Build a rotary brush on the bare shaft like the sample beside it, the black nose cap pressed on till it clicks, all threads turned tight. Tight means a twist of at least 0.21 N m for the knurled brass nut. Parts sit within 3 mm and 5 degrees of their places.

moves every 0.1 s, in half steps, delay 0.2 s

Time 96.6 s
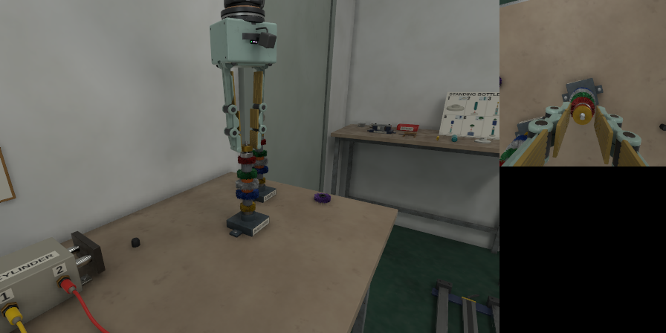C517 R497528402500600500419500441040e524362321

R500500500500424500500
R500500500500422500500
R500500500500422500500
R500500500500422500500
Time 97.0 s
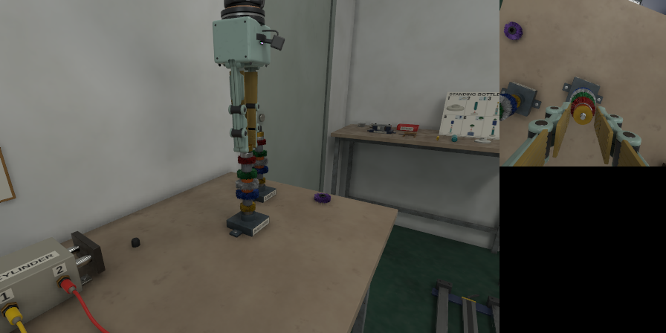C517 R497528402500600500467500405040e524362321

R500500500500422500500
R500500500500422500500
R500500500500422500500
R500500500500422500500
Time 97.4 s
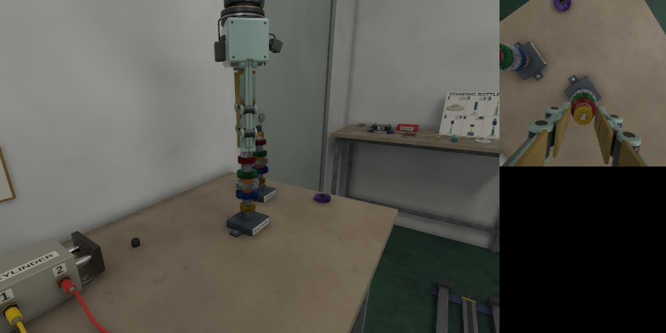C517 R497528402500600500528500404040e524362321

R500500500500422500500
R500500500502422501500
R500500500502422501500
R500500500500422500500
